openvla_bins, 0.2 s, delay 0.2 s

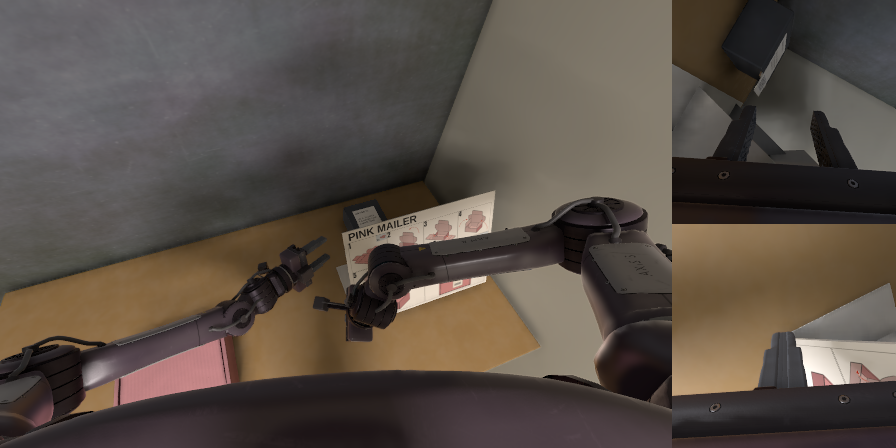R 33 228 671, -16 41 90, 3 -91 42, 0. L -35 70 758, 68 -46 57, -13 -84 -53, 50. Base. Camera 803, 0 -57 -82

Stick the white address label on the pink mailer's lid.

128 128 128 128 128 128 0 156 125 145 128 128 128 116 128 128 128
